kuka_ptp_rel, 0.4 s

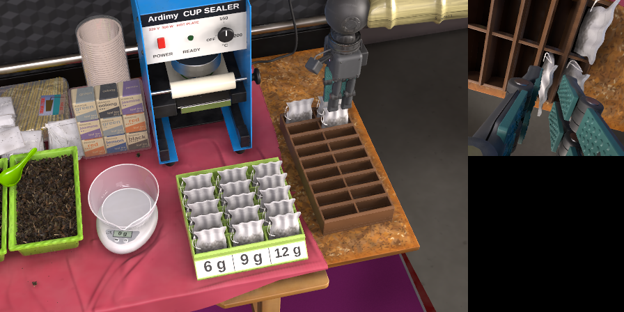R joints 134 72 46 109 101 85 -11, 645 -504 115, 1 -1 -100, 68 -74 1, 20. Torso joints 423. Base. Camera 235 641 1274, 34 -58 -74, -88 -48 -2

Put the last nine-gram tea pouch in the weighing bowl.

PTP_REL {A1 -0.82, A2 0.25, A3 -0.57, A4 0.12, A5 -0.74, A6 -1.17, A7 -0.09}
